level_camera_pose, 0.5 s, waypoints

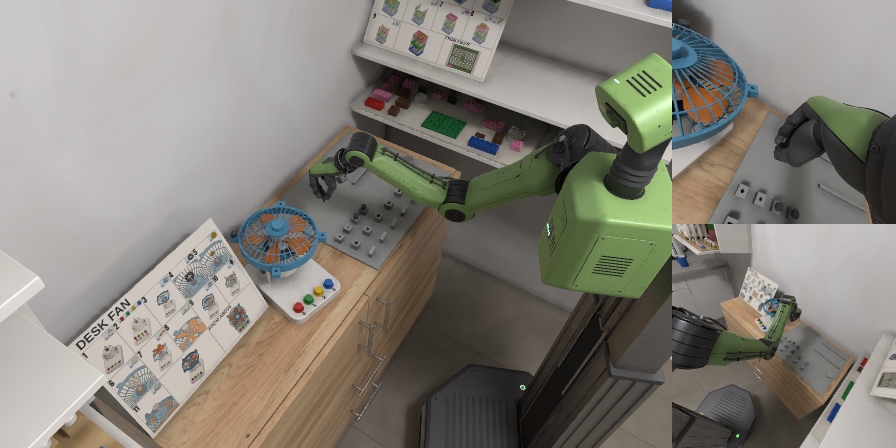R -25 1068 1071, 1 100 -2, -82 2 57, 6, tips 15 35 125, 24 56 125, 5 57 126, -10 42 56. Base. Camera 2041, 1 74 67, 100 -1 0
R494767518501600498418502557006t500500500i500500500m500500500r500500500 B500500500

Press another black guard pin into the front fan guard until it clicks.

R468753509500600500407500537000t501522491i498489496m500488494r499501499
